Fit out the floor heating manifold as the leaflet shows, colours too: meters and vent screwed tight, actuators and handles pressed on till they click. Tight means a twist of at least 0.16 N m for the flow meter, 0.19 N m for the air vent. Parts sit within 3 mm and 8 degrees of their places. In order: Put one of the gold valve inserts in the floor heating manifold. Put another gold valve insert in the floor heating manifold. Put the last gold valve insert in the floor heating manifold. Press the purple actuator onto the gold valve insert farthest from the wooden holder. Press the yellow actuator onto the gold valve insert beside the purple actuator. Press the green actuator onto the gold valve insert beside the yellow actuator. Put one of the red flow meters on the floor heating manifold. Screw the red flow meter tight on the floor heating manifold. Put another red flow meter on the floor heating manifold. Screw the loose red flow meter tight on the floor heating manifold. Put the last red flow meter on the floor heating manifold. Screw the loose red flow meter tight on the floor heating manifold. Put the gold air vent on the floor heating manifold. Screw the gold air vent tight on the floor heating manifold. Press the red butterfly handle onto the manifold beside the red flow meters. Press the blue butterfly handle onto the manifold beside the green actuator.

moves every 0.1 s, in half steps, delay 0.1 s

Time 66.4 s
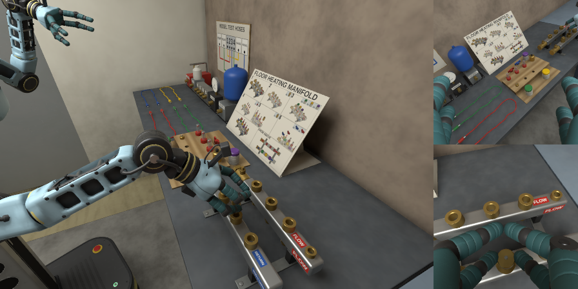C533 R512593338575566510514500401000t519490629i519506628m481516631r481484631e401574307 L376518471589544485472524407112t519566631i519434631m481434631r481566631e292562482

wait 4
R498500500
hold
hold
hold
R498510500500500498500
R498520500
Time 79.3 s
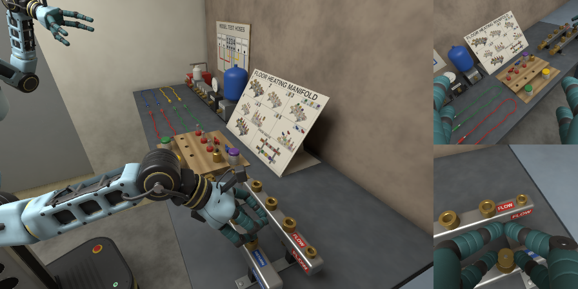C533 R519595322576565505506500400000t519491629i519506628m481516630r481484631e402573307 L376518471589544485472524407112t519566631i519434631m481434631r481566631e292562482

R498530500
R498522500
hold
hold
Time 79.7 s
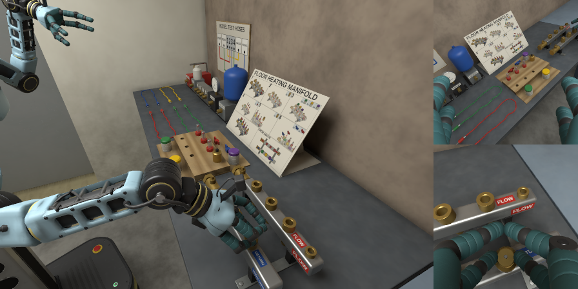C533 R519600322576565505506500400000t519491629i519506628m481516630r481484631e401574308 L376518471589544485472524407112t519566631i519434631m481434631r481566631e292562482

hold
Rt500498500i500502500m500493497r500507497
R498506500t500488502i500513503m500503500r500497499
Rt500478502i500525503m500515500r500485500
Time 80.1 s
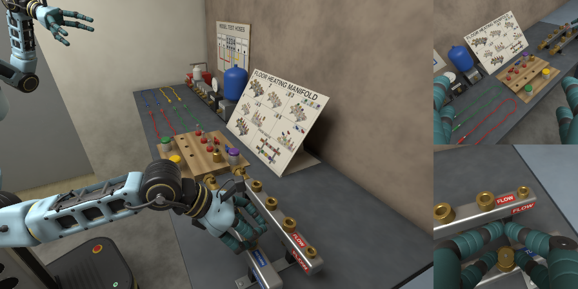C533 R519600322576564505506500400000t519491629i519506628m481516630r481484631e401574308 L376518471589544485472524407112t519566631i519434631m481434631r481566631e292562482

Rt500477502i500526503m500518501r500482501
Ri500519501m500516501r500484501
R500496498m500508500r500491500
R500476498e503490490
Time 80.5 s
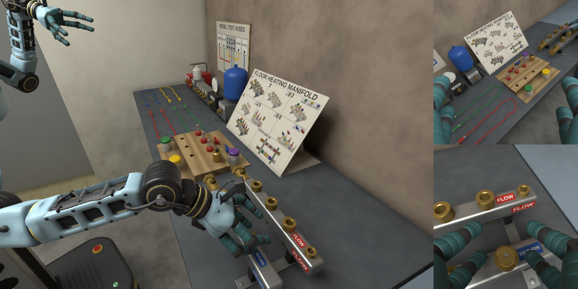C533 R518601322576565505506500400048t519467631i519531631m481532631r481469632e401574308 L376518471589544485472524407112t519566631i519434631m481434631r481566631e292562482

R500452502
R499442524500496500500
R497446552500492500500
R496470584500488498500
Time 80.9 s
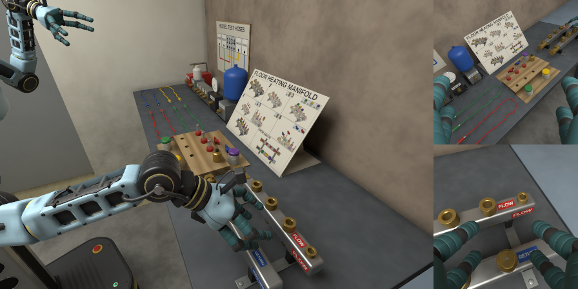C533 R518595323576565505507500400054t519465631i519535631m481535631r481465631e402573306 L376518471589544485472524407112t519566631i519434631m481434631r481566631e292562482

R496492608502486498500
R494508622502484498500e520512529
R493512627502484500500e522510533
R493514629500482500500e524510537
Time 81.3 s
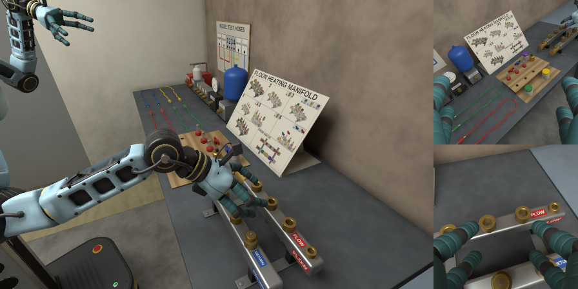C533 R518591340576564511514500401054t519465631i519535631m481535631r481465631e406574310 L376518471589544485473524407112t519566631i519434631m481434631r481566631e292562482

R493514629500482498500e524510543
R495514628502482498500
R495512628502482498500
R493512627502482498500
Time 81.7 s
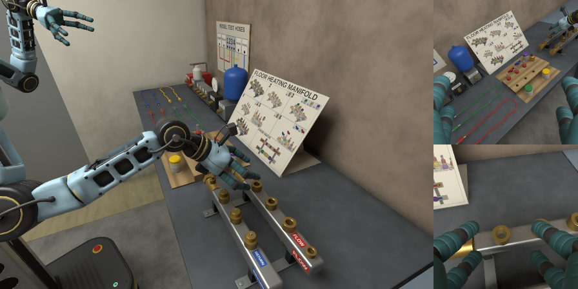C533 R517594362575564518524499403054t519465631i519535631m481535631r481465631e410576318 L376518471589544485473524407112t519566631i519434631m481434631r481566631e292562482

R493512627502482498500
R493512627502482500500
R493514629502482500500
R493514629502482498500e528496567
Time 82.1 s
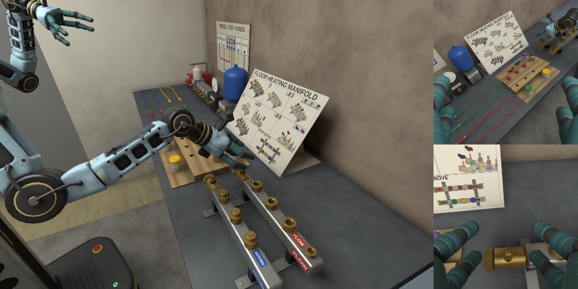C533 R517596385573563526534500406054t519465631i519535631m481535631r481465631e414578329 L376518471589544485473524407112t519566631i519434631m481434631r481566631e292562482

R493514629500482498500e528494567
R493512625502482498500
R494514614502484500500
R494522584502488500500
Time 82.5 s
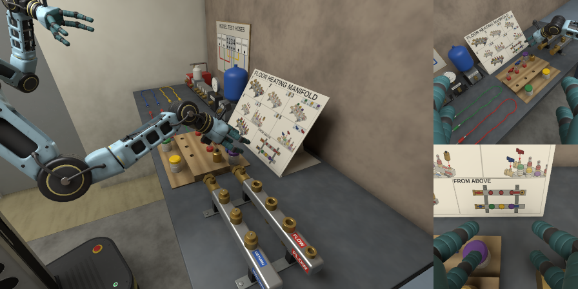C533 R516598407571563533543499410054t519465631i519535631m481535631r481465631e419577341 L376518471589544485473524407112t519566631i519434631m481434631r481566631e292562482

R495532548500492500500
R497528520
hold
hold
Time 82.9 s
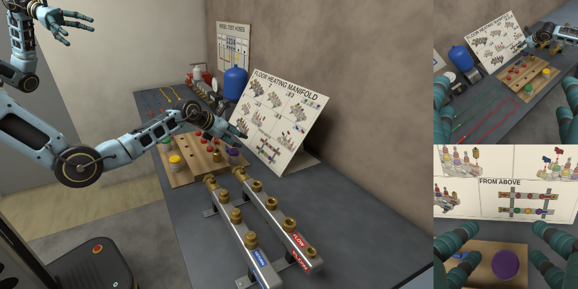C533 R515602419569562537548500412054t519465631i519535631m481535631r481465631e420576348 L376518471589544485472524407112t519566631i519434631m481434631r481566631e292562482

R498502498
hold
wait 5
R500516496
R500532494502500500500
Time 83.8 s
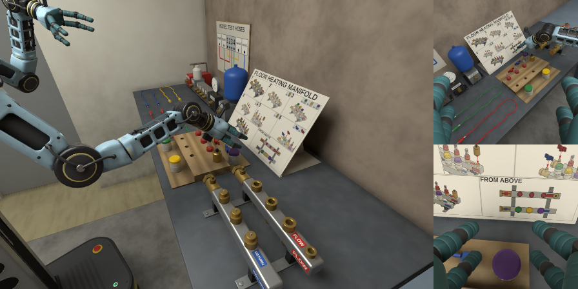C533 R515603419569562537548500412054t519465631i519535631m481535631r481465631e420576348 L376518471589544485472524407112t519566631i519434631m481434631r481566631e292562482

R500546496
R498550498
R498546498
R498540498
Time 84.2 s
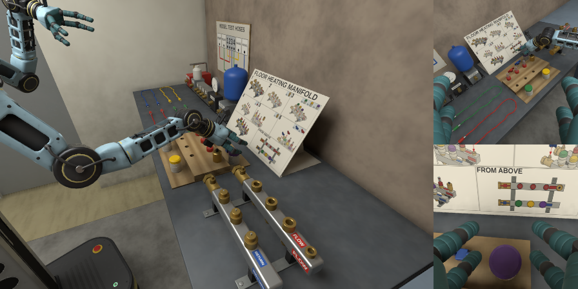C533 R516609419568562538548500412054t519465631i519535631m481535631r481465631e419577349 L376518471589544485472524407112t519566631i519434631m481434631r481566631e292562482

R498526498
hold
hold
hold
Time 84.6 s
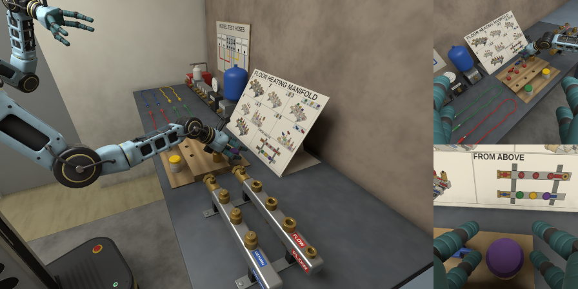C533 R515615419569562538548500412054t519465631i519535631m481535631r481465631e419577349 L376518471589544485472524407112t519566631i519434631m481434631r481566631e292562482

Rt500506500i500494500m500494500r500506500
R500502500t500503500i500496500m500496500r500504500
Rt500511498i500483497m500483497r500517497
Rt500505500i500495500m500495500r500505500
R498502498t500505500i500495500m500496500r500505500
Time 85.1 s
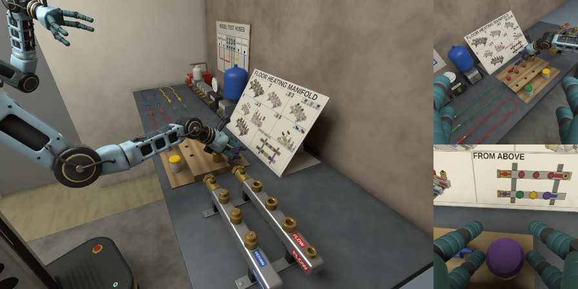C533 R516615419569562538548500412043t519470631i519529631m481529631r481471631e419577350 L376518471589544485472524407112t519566631i519434631m481434631r481566631e292562482

Rt500502500i500496500m500495500r500506500
Rt500512497i500480494m500479494r500522494
R498498498t500521492i500468485m500466485r500535485
R498478498i500473487m500466485
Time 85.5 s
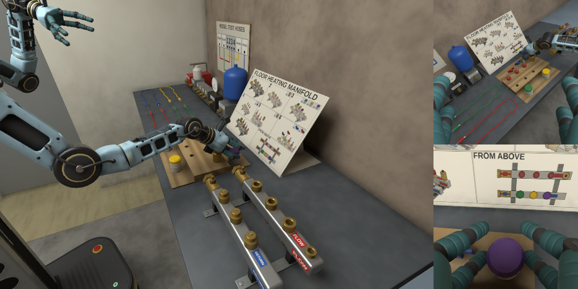C533 R515615419569562538548500412026t519477630i519519630m481526631r481474631e419577350 L376518471589544485472524407112t519566631i519434631m481434631r481566631e292562482

R500452498t500491503i500515505m500498500r500503500
R500418498m500497501e513492487
R500396494e519488485
R501388476500502500500m500495500r500505500e519488477
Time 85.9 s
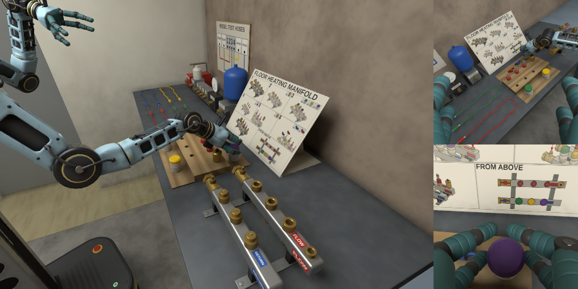C533 R515608419568562538548500412016t519481630i519513628m481527631r481473632e419577349 L376518471589544485472524407112t519566631i519434631m481434631r481566631e292562482

R501396450500506500500m500494499r500506499e514492467
R502424418500510500500m500493499r500507499e503498450
R502454392500514500500m500493498r500507498
R503476376500516500500m500492498r500508498
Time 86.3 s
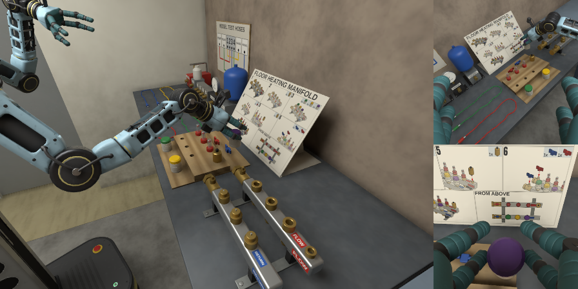C533 R516590412570562536546500411030t519476631i519523631m481527632r481473632e422575343 L376518471589543485472524407112t519566631i519434631m481434631r481566631e292562482

R505486370500518500500
R505492368500518500500m500491498r500509498
R505494368500518500500m500491497
R503494368498518500500m500490497r500510497e472496431
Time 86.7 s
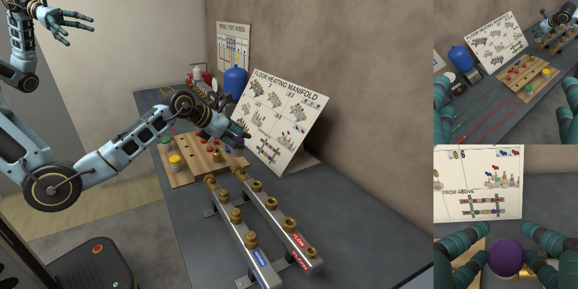C533 R516586390573562529537501407031t519476631i519523631m481527632r481473632e418576331 L376518471589544485472524407112t519566631i519434631m481434631r481566631e292562482

R503494368498518500500m500490497
R505492368498518500500m500489497r500511497
R505494368500518500500
R503494368500518500500m500488497r500512497
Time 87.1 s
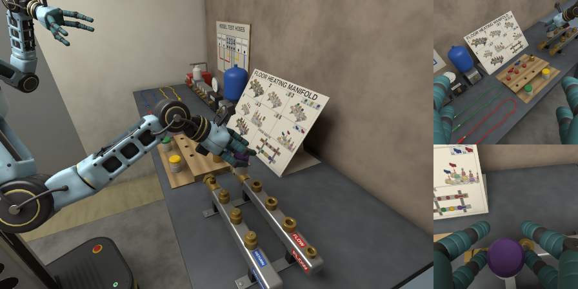C533 R517585367575562522527501404031t519476631i519523631m481526631r481474631e413576320 L376518471589543485472524407112t519566631i519434631m481434631r481566631e292562482

R503492368498518500500e471490453
R503492366498520500500m500487497r500513497e474488457
R505492368498520500500e476488461
R503494370500518500500m500486496r500514496
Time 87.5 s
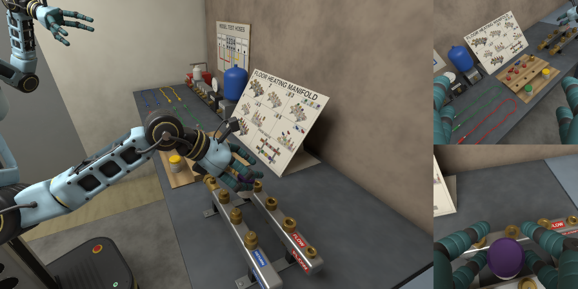C533 R518583345577562514518501402031t519476631i519523631m481526631r481474631e408574312 L376518471589543485472524407112t519566631i519434631m481434631r481566631e292562482

R504496380500516500500
R501510412500512500500m500485496r500515496
R499524448498508500500
R499524476m500484496r500516496
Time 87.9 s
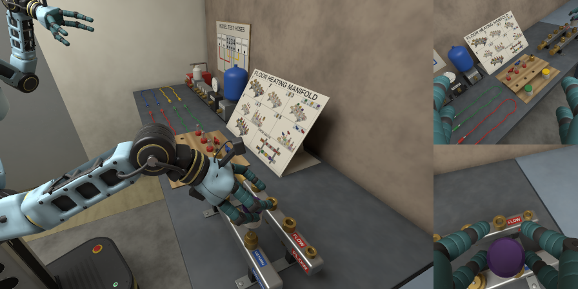C533 R519583324578562508509501400031t519476631i519523631m481526631r481474631e404573307 L376518471589543485472524407112t519566631i519434631m481434631r481566631e292562482

hold
Rr500517495
Rm500483495
Rm500482495r500518495
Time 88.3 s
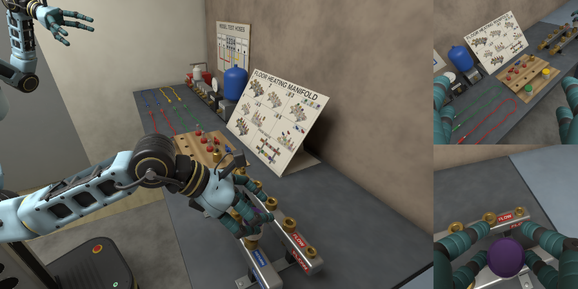C533 R519586321578562506507500400031t519476631i519523631m481526631r481474631e403573307 L376518471589544485472524407112t519566631i519434631m481434631r481566631e292562482

hold
Rm500481495r500519495
hold
R498500502
Rm500480494r500520494
hold
Rm500479494r500521494
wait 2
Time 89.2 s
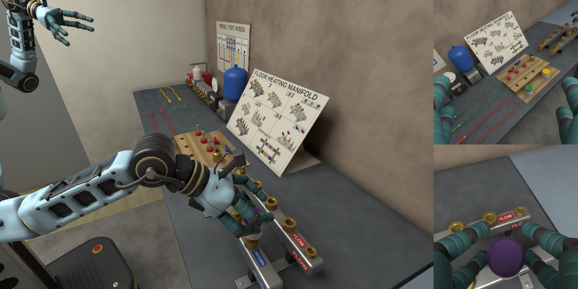C533 R519586321578562505507500400031t519476631i519523631m481526632r481474632e403573307 L376518471589544485472524407112t519566631i519434631m481434631r481566631e292562482

R498512500m500478493r500522493
R498522502
R498526502m500477493
R498526500r500523493
R498526498m500476492
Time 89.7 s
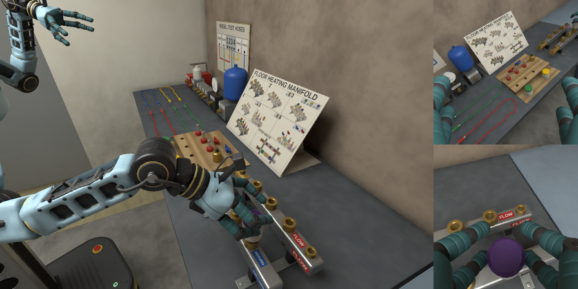C533 R519588322578562505507500400031t519476631i519523631m481526632r481474632e402574308 L376518471589544485472524407112t519566631i519434631m481434631r481566631e292562482

R498530500
R498532500r500524492e492504500
R498530500m500475492e492502500
R498520500e494502500
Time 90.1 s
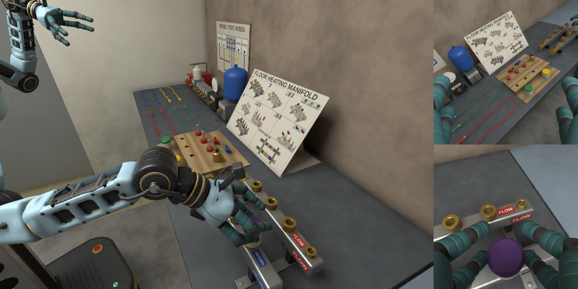C533 R519593322578562505507500400031t519476631i519523631m481526632r481474632e401575309 L376518471589544485472524407112t519566631i519434631m481434631r481566631e292562482

R498516500500500500500m500475491r500525491e496502500
R500514500m500474491
Rr500525491
Rr500526491
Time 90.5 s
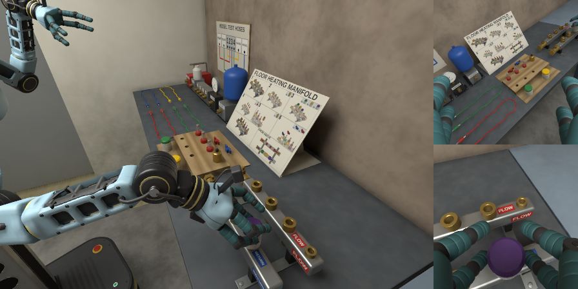C533 R518594322579562505507500400031t519476631i519523631m481526632r481475631e401575309 L375518471589543485472524407112t519566631i519434631m481434631r481566631e292562482

Rm500473490
R500508500
R500500500m500472490
R500494500r500527490
Rm500471489
hold
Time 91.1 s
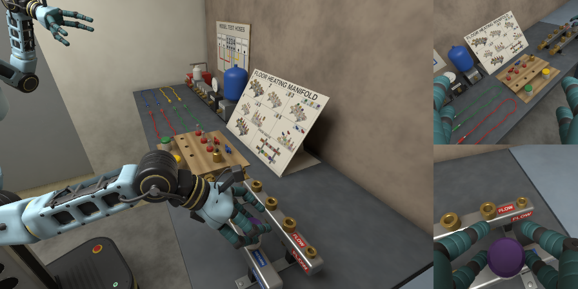C533 R519594322578562505507500400031t519476631i519523631m481526632r481475631e401575308 L376518471589544485472524407112t519566631i519434631m481434631r481566631e292562482

Rr500528490
Rm500470489
Rm500470488
Rt500493500i500507500m500476490r500522491
R498498500t500489500i500512500m500482492r500516493
Rt500490500m500484493r500515494
R498498500m500485494r500513495
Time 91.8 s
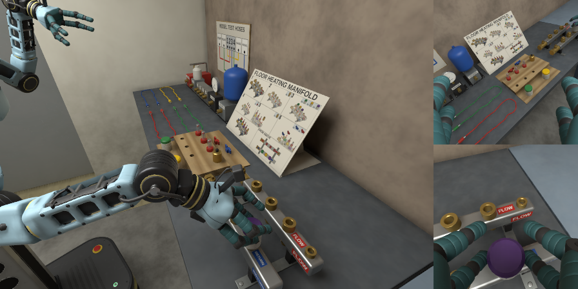C533 R519594322578562505507500400041t519471631i519528631m481526631r481474631e401575308 L376518471589544485472524407112t519566631i519434631m481434631r481566631e292562482

Rm500487495r500512496
Rm500488496r500510496
R498494500m500490496r500509497
R496472500m500491497r500507497
R494448504m500493498r500506498
